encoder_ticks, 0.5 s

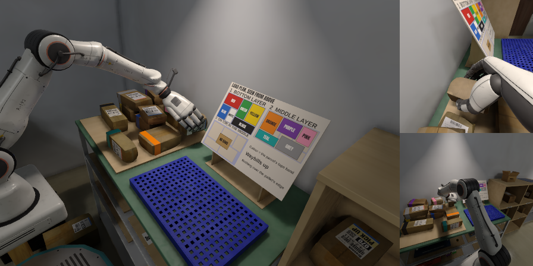R joints -4 36 83 -73 58 138, 837 -94 119, 64 -3 -77, -15 -98 -9, 69, tips 22 23 177, 30 113 178, 6 114 178, -18 113 172, -39 112 155. Torso joints 476. Base. Camera 67 -735 625, 68 53 -51, 65 -76 8
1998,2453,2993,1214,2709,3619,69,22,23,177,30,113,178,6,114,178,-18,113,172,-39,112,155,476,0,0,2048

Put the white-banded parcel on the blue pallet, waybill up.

2004,2429,2985,1247,2737,3548,55,22,42,173,30,102,177,6,108,177,-18,110,172,-39,111,155,477,0,0,2048
